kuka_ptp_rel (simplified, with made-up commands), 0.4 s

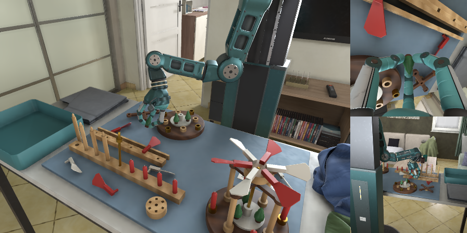R joints 62 5 97 24 -111 43, 285 -300 77, 14 -33 -93, -22 -93 30, 18, tips 0 -17 151, 15 9 151, -15 9 152. Torso joints 777. Base. Camera 892 179 566, -74 -43 -52, -51 86 1

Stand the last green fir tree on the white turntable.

PTP_REL {A1 10.06, A2 -3.28, A3 5.88, A4 7.42, A5 0.12, A6 22.12}
GRIP(3.2)
